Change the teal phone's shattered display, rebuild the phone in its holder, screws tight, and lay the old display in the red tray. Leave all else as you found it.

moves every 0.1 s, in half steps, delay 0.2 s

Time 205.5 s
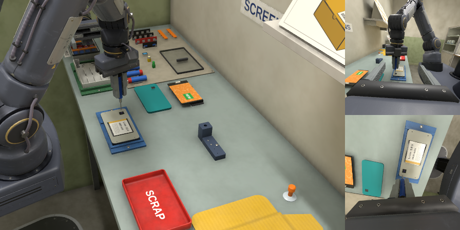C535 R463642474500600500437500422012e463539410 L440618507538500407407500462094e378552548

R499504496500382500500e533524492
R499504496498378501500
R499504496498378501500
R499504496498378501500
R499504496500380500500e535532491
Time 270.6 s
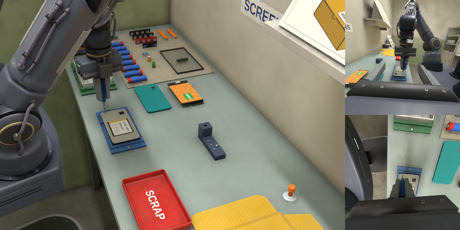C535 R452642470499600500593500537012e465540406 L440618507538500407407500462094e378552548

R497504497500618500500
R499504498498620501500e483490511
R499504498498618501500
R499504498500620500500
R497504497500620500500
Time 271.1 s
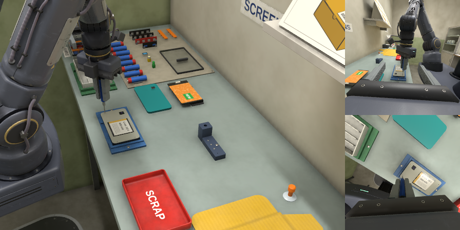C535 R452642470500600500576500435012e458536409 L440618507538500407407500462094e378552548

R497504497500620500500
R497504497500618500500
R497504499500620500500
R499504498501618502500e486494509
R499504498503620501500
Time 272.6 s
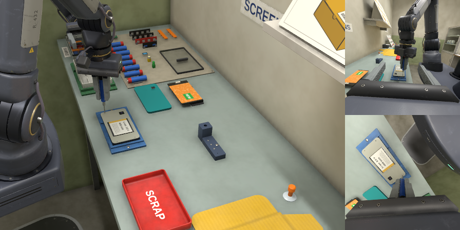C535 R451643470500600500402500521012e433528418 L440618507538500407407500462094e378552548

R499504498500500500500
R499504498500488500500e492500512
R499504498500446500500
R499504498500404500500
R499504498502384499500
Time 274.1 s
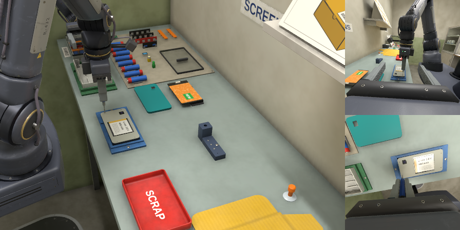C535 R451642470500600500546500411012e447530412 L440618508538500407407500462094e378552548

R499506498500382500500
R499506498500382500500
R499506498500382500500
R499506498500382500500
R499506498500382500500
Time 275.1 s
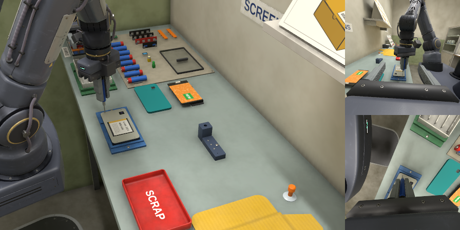C535 R451642470500600500542500591012e459536408 L440618507538500407407500462094e378552548

R499506498501392502500
R499506496501436502500
R499506496500478500500
hold
hold
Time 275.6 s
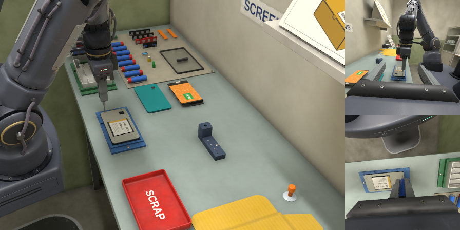C535 R451642470500600500460500592012e464539407 L440618507538500407407500462094e378552548

R501432497
R501368497
R497396497
R497464497
hold
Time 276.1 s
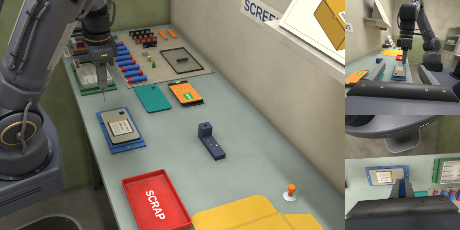C535 R452625470500600500460500591012e456534398 L440618507538500407407500462094e378552548

hold
R497498499
hold
hold
hold
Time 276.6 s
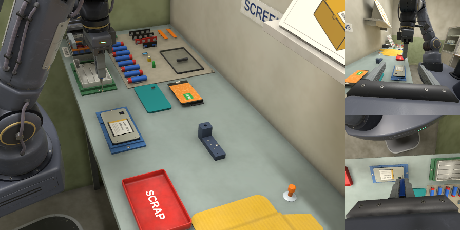C535 R452624470500600500459500591012e456534398 L440618507538500407407500462094e378552548

hold
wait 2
R520500486500514500500
R545504472500528500500
R572512458502544499500
R590518449500556500500
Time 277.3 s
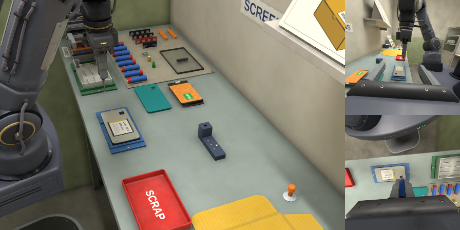C535 R456624467499600500469500595012e455534395 L440618508538500407407500462094e378552548

R597518444500562500500
R604520442499566498500
R602520442499564498500
R602520442499564498500
R604520442499566498500
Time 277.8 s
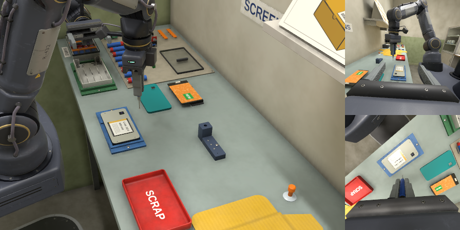C535 R484630453499600500527500596012e454535390 L440618507538500407407500462094e378552548

R603520444499566498500
R603520444499566498500
R602522442500564500500
R595522447500556500500
R587522452499548498500
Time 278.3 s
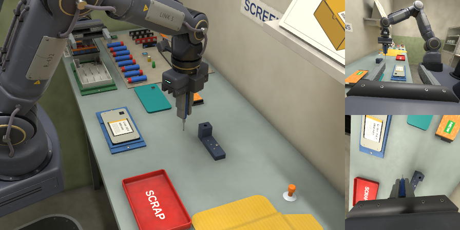C535 R513636437499600500579500561012e463540390 L440618507538500407407500462094e378552548

R565516463499532498500
R544512475499520498500
R519506488
R503500497
hold
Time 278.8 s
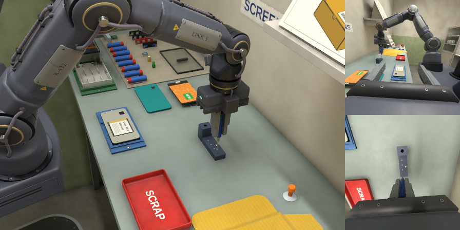C535 R529641428500600500593500537012e470545391 L440618507538500407407500462094e378552548

hold
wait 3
R496498501
hold
hold
hold
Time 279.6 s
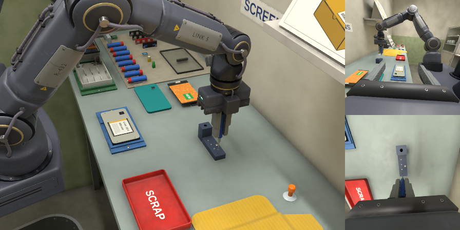C535 R529640428500600500593500538012e470545391 L440618507538500407407500462094e378552548

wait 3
R499504498
R499508498
R499508498
R497506499
hold
hold
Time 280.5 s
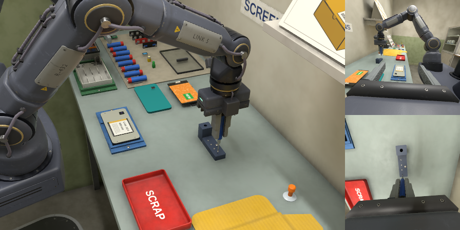C535 R529642428500600500593500538012e471546391 L440618507538500407407500462094e378552548

hold
R500500500
hold
R498502501
hold
R497500499
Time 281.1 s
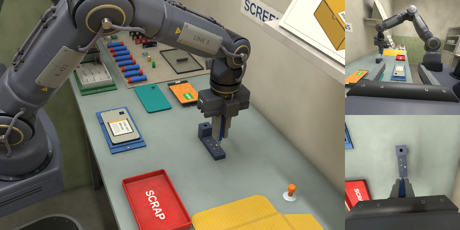C535 R529643428500600500593500538012e471546391 L440618507538500407407500462094e378552548

R497500499
hold
hold
hold
R499500498
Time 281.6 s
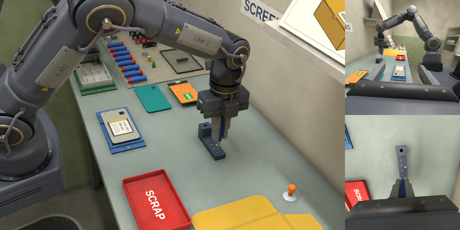C535 R529643428500600500593500538012e471546391 L440618507538500407407500462094e378552548

R499502498
R497500499
R493498498
R492498497
R490498495
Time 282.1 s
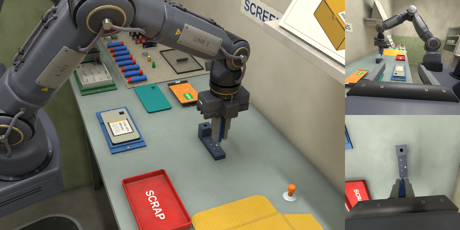C535 R528643428500600500593500538012e471546391 L440618507538500407407500462094e378552548

R490498495
R490498497
R490496497
R492494497
R492490497
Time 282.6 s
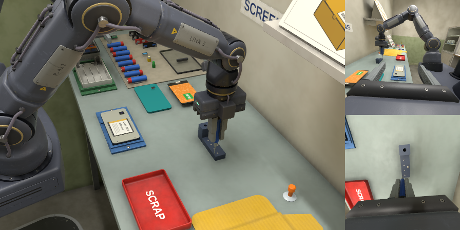C535 R526643427500600500593500538012e469545390 L440618507538500407407500462094e378552548

R495486498
R497482499
R497482499
hold
R497496499
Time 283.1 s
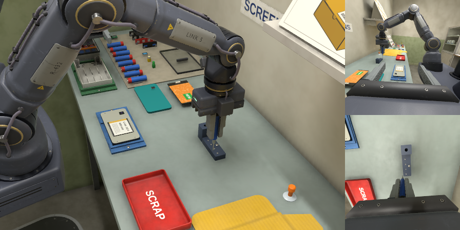C535 R525640427500600500593500538012e467543389 L440618507538500407407500462094e378552548

hold
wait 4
R497484503500520500500
R497470508500542500500
R494468519500560500500
R494474530500574500500
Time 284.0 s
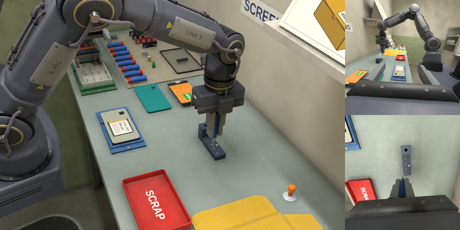C535 R525637428500600500596500527012e466542390 L440618507538500407407500462094e378552548

R493482537500582500500
R491490540500584500500
R490494542500588500500
R490494542500586500500
R492498541500582500500
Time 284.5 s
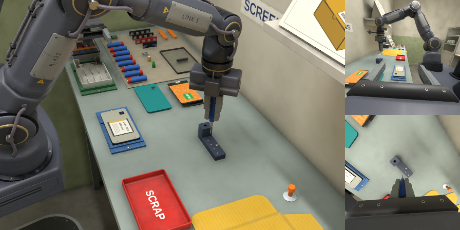C535 R524632437500600500590500456012e465540397 L440618507538500407407500462094e378552548

R494504541502576499500e507504525
R493508533502558499500
R493508522500540500500
R495502510500522500500
R498500501
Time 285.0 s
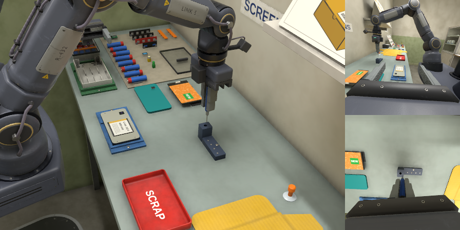C535 R522634447500600500543500410012e466541404 L440618507538500407407500462094e378552548

hold
hold
hold
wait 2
R499510498
R499520498
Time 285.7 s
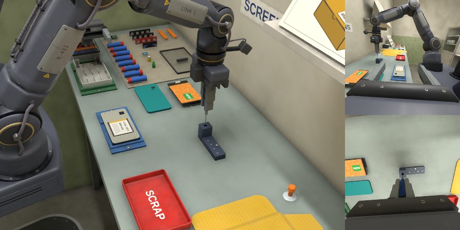C535 R522634448500600500537500407012e466541404 L440618507538500407407500462094e378552548

R499528498
R497532499
R497534499
R499534498
R499528496
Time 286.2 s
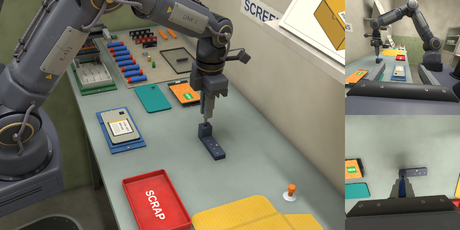C535 R522642448500600500537500407012e469543406 L440618507538500407407500462094e378552548

R499518498
R497508499
hold
hold
R497500499500500500524
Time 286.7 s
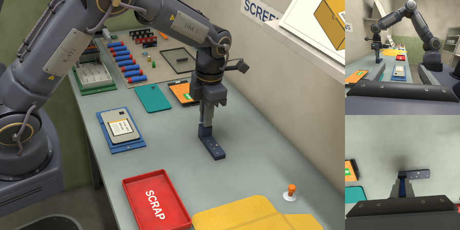C535 R522647448500600500537500407012e471544407 L440618507538500407407500462094e378552548

hold
hold
hold
hold
hold
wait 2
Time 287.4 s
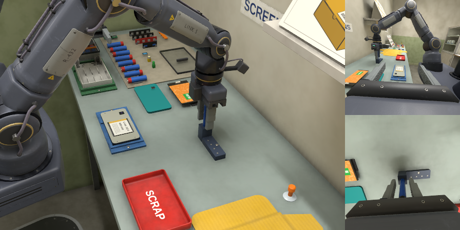C535 R522647448500600500537500407036e471544407 L440618507538500407407500462094e378552548

R500482500
R500462500
R499444498
R497432499500500500503
R492418501500494500500
R484412502500486500512
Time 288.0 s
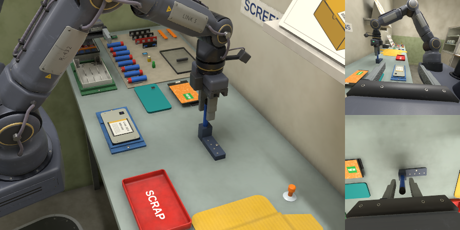C535 R522636448500600500537500407036e467541404 L440618507538500407407500462094e378552548

R461440504500464500500
R439472508500442500522
R428494512500434500500
R426502513500434500509
R421512513498434501500
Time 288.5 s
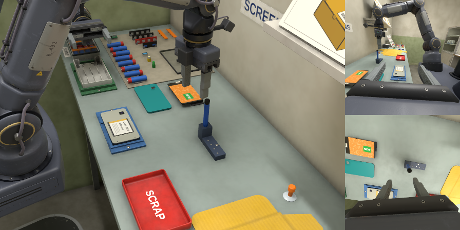C535 R510623450500600500571500429058e457535398 L440618507538500407407500462094e378552548

R415522513498432501509
R413530514500434500500
R411538514501436502507
R411544514501440502500
R413546514500444500507
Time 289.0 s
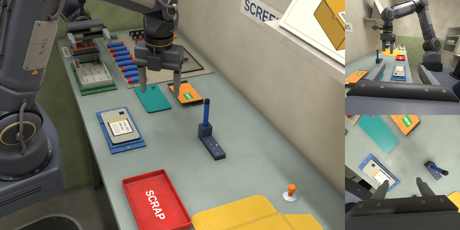C535 R487630454500600500599500485083e452533395 L440618507538500407407500462094e378552548

R415546513500448500500
R421544513501452502503
R437536509501460502500
R457524505500474500500
R477512502502486499500
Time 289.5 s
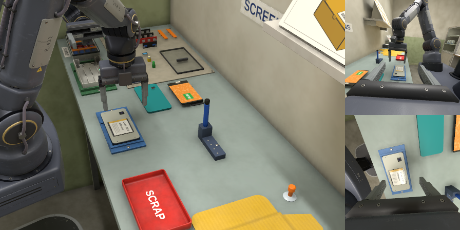C535 R465642458500600500595500533093e453533399 L440618507538500407407500462094e378552548

hold
R499498498
hold
hold
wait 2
R501500497
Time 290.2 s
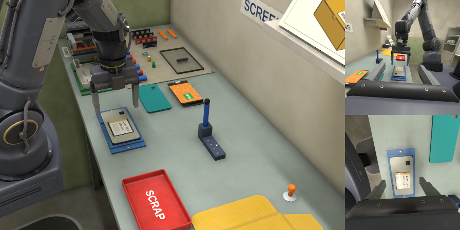C535 R463644458500600500592500538093e453533400 L440618507538500407407500462094e378552548

hold
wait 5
R495512504500500500496
R492528512500500500491
R491540516
R492544514
